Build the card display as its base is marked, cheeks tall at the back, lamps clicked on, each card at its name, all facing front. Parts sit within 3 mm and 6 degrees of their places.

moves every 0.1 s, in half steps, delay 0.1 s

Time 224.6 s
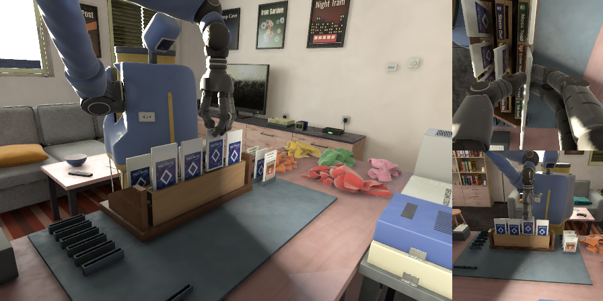C516 R495544455502600498576497435001t500488676i515512677m485512678e386434440

R500510503
R501510504
R503508503
R501510502
R500510503t500514494i500486494m500485494e500506497
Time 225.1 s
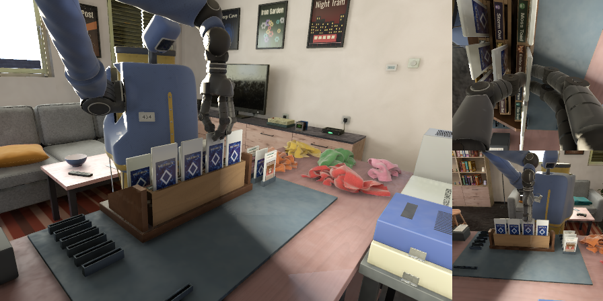C516 R495547455502600498576498435001t500488676i515512677m485512678e387435439

R500508503e500504497
Re500504497
R501500502
hold
hold
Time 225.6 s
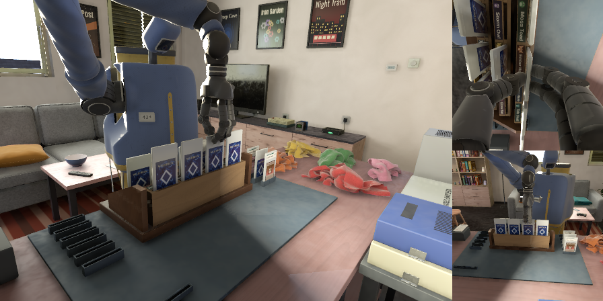C516 R495548455502600498576497435002t500488676i515512678m485512678e387436439

R501498504t500510496i500490496m500490496
Rt500503499i500497499m500497499
Rt500499500i500501500m500501500
Rt500498500i500502500m500502500
Rt500497500i500503500m500503500
Rt500496500i500504500m500505500
Rt500493500i500506500m500506500
Ri500504500
hold
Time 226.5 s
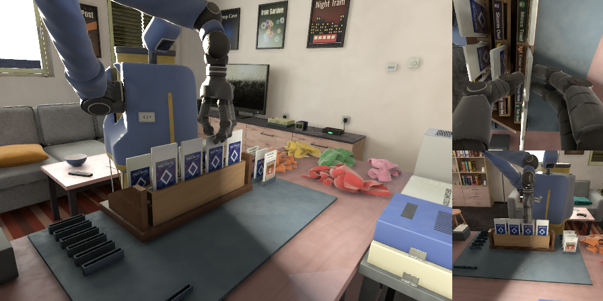C516 R495548455502600498576497435015t500481676i515518678m485518678e387436439

hold
hold
hold
Rt500505500i500495500m500494499
hold
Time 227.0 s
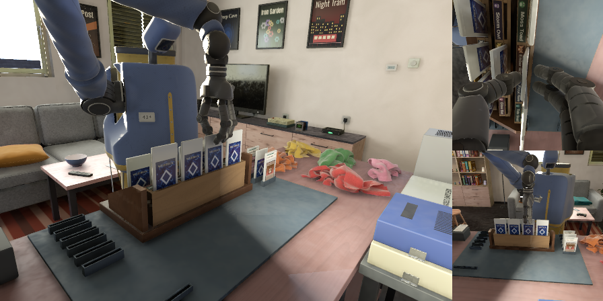C516 R495548455502600498576497435019t500479676i515520678m485520678e387436439

Rm500494500
Rt500501500i500499500m500499500
Rt500505499i500496499m500497499
Rt500503500i500498500m500498500
Rt500505498i500496499m500495499
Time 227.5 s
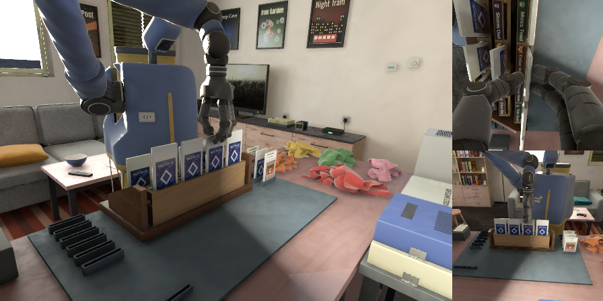C516 R495548455502600498576497435006t500485676i515514678m485514678e387436439

Rt500510496i500492497m500491497
Rt500514493i500488495m500488495
Rt500513494i500490496m500490496
Ri500490496m500490496
Rt500512495
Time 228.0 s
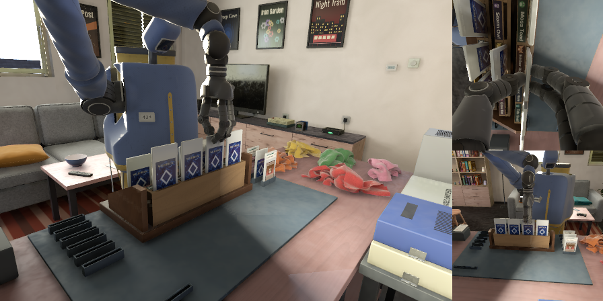C516 R495548455502600498576497435003t500486676i515512677m485512678e387436439

hold
Rt500508497i500493498m500493498
Rt500502499i500498499m500498499
Rt500499500i500501500m500501500
Rt500498500i500502500m500502500
Rt500497500i500504500m500503500
Rt500496500i500505500m500505500
Rt500495500i500505500m500506500
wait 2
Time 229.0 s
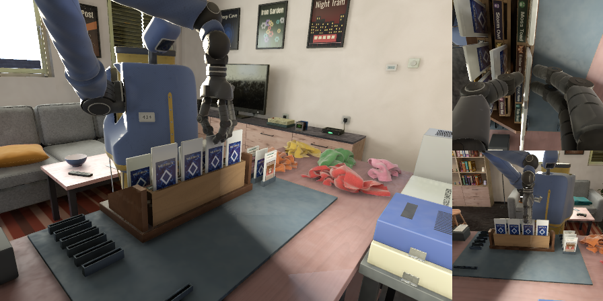C516 R495548455502600498576497435016t500480676i515518678m485518678e387436439

Rt500499501
Rt500499501i500501501
hold
hold
hold
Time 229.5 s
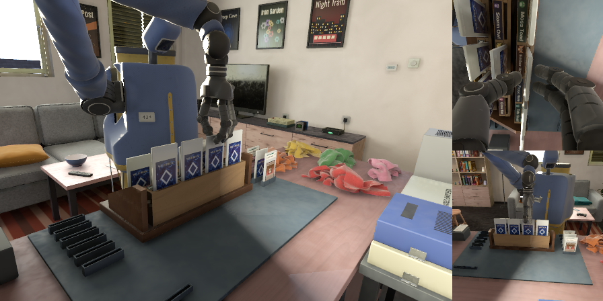C516 R495548455502600498576497435018t500479677i515520678m485519678e387436439

hold
R501494502
R501476502
R501454504t500501499i500499499
R502432506500498500500t500504499i500496499m500498500e487468529
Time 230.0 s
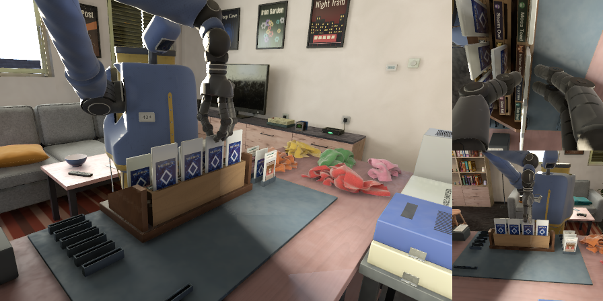C516 R495544455502600498576497435018t500479677i515520678m485519678e386434440

R505420509500494500500t500501500i500499500m500501500e488462536
R509424518498478501500t500505499i500496499m500497499e496462539
R518442529498462501500t500499500i500501500m500500501e507466538
R527474543498444501500e521474532
R533500553497430500500t500498501m500500501e529482526
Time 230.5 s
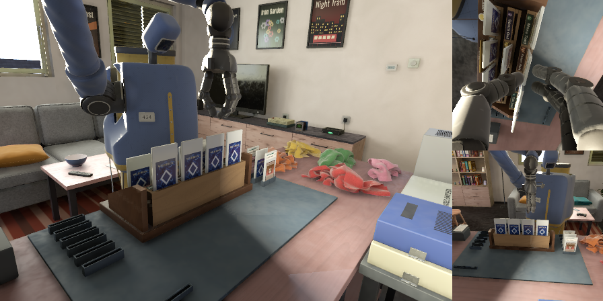C516 R498528460502600498590497457014t500481676i515518678m485519678e386424450

R534516558497422500500e533488522
R532518559497420500500e535488524
R532518559497420500500e535490524
R532518559496422501500e536490525
R534518558496422501500e537490527
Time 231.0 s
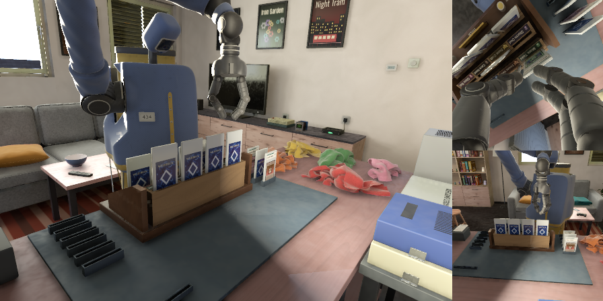C516 R507534476503600496594498533015t500480677i515519678m485518678e396420458

R534518558496422501500e537490529
R534516558497420500500e535490531
R532516559496420501500e536488532
R533516556496422501500e538488534
R534518558496422501500e539490535
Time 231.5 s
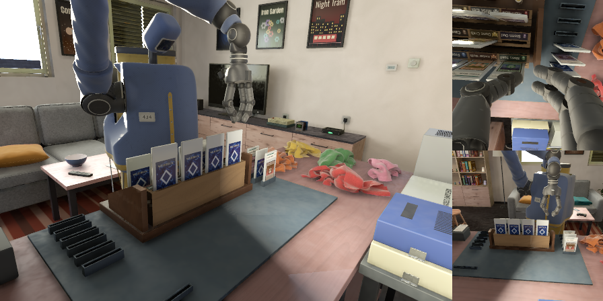C516 R515538489505600495555502583015t500480677i515519678m485518678e406417468

R534518558496422501500e539492538
R532516559496422501500e538492541
R534516558494422502500e540490543
R534516558494422502500e539490545
R534518558494422502500e539492548
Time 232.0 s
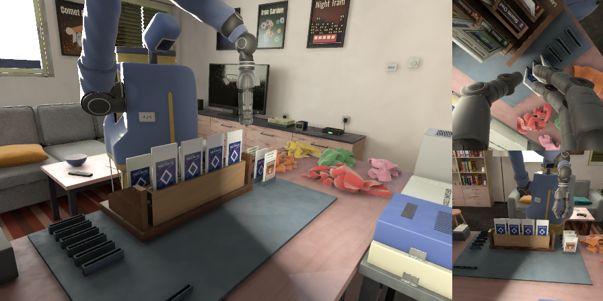C516 R524543504506600494488507599015t500480677i515519678m485518678e417413480

R533520556494422502500e537494549
R531522554494426502500e538496547
R529530551494432502500e540500540
R521550539496446501500e544510526
R514568527498462501500e549520509
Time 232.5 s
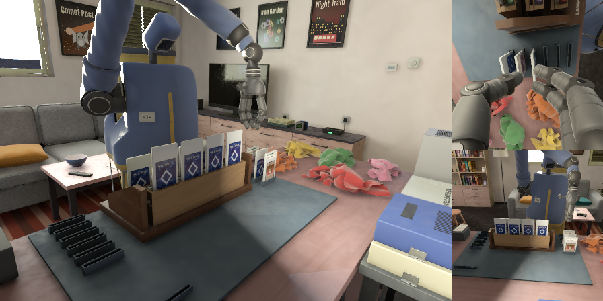C516 R531552516508599492432511572015t500480677i515519678m485518678e428413493

R507566515500480500500
R502546506
R497522503
hold
hold
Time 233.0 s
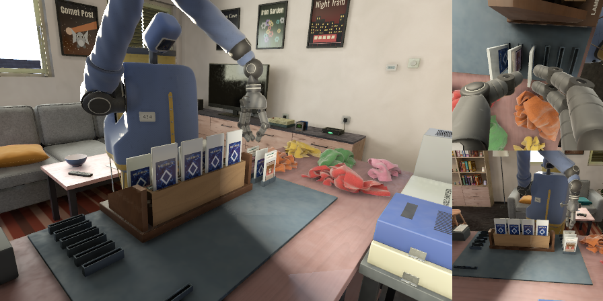C516 R532562518508599493426511566015t500480677i515519678m485518678e434417492

hold
R501498502
hold
R501508502
R500524503498498501500e518518488
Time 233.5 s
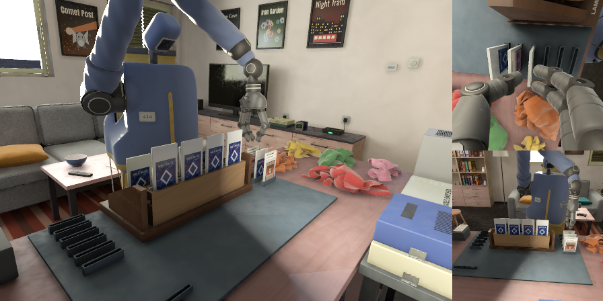C516 R532564518508599493426511566015t500480677i515519678m485518678e434417491

R498538501e528534467
R501542502e531544449
R500538500t500505500i500496501m500494500e528542452
R498530501
R498520504t500505500i500495500m500494500
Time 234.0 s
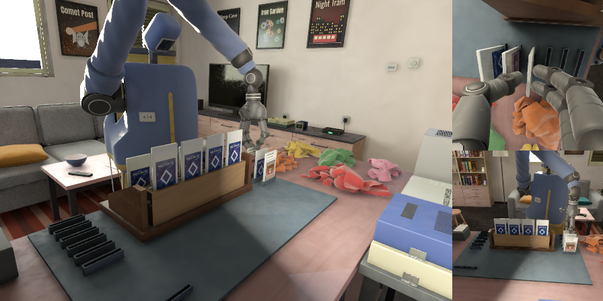C516 R532573518508599493425510565009t500484677i515516679m485515679e441426483

Rt500505500i500494500m500494500
Rt500501500i500494500m500499500
Ri500494499m500499499
Rt500507497i500495497m500493497
Rt500515493i500492495m500489495
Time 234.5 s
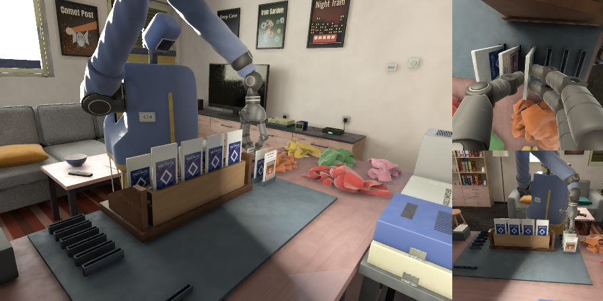C516 R532574518508599493425511565004t500485677i515511679m485512678e442426483

Rt500520491i500488494m500485494
R498488501
R498468501
R500440503t500517492
R500416503e459464516
